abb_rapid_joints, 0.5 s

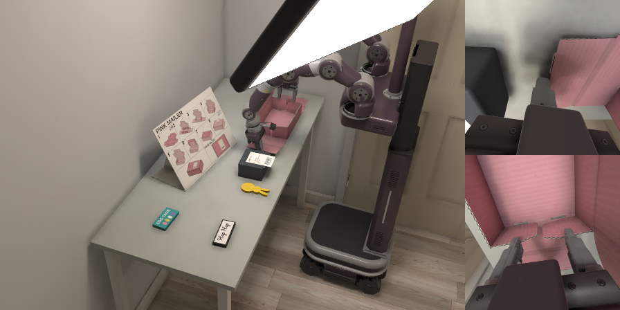R joints -5 44 27 88 0 19 -87, 463 -152 84, 2 0 -100, 100 3 2, 68. L joints 11 57 32 63 4 42 -17, 452 257 31, -22 -10 -97, -3 -99 11, 0. Torso joints 791. Base. Camera -171 2062 1461, 31 -73 -61, -92 -39 0
T_ROB_R: MoveAbsJ [-5.1,43.9,27.1,88.3,0.0,19.4,-86.7], vmax, fine, tool0;
T_ROB_R: g_MoveTo 68.2;
T_ROB_L: MoveAbsJ [11.4,56.7,32.3,62.6,4.4,42.1,-17.4], vmax, fine, tool0;
T_ROB_L: g_MoveTo 0.0;
Set_torso [791.4];
Set_base [0.0,0.0,0.0];

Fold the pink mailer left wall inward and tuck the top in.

T_ROB_R: MoveAbsJ [-5.0,45.5,27.0,87.1,0.3,19.9,-87.2], vmax, fine, tool0;
T_ROB_R: g_MoveTo 69.0;
T_ROB_L: MoveAbsJ [18.9,49.9,37.2,66.7,31.8,43.6,-46.4], vmax, fine, tool0;
Set_torso [790.6];
Set_base [-0.1,0.0,0.0];
